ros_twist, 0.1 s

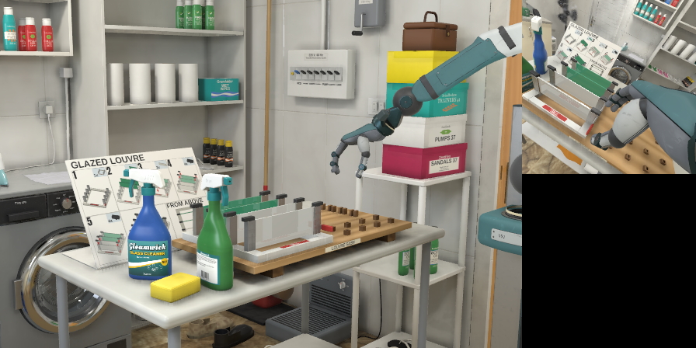R 287 -398 243, 34 -3 -94, 6 -100 5, 60, tips 15 9 124, 21 84 125, 4 84 125. Base. Camera 1628 661 520, -69 -71 -17, -72 69 1

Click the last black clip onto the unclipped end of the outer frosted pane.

finished: true
